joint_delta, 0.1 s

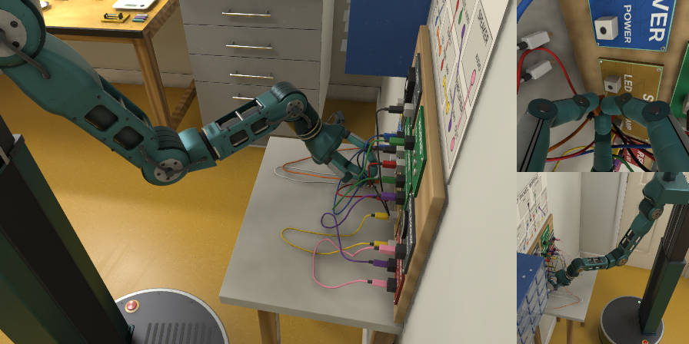R joints -26 20 84 -8 -74 72, 625 134 78, 79 -39 -48, 14 -64 76, 6, tips 0 -14 152, 6 3 149, -11 7 152. Torso joints 703. Camera 447 -539 746, -6 72 -69, 100 3 -6

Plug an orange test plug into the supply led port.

R506504493503504495494t500505497i500500500m507496496
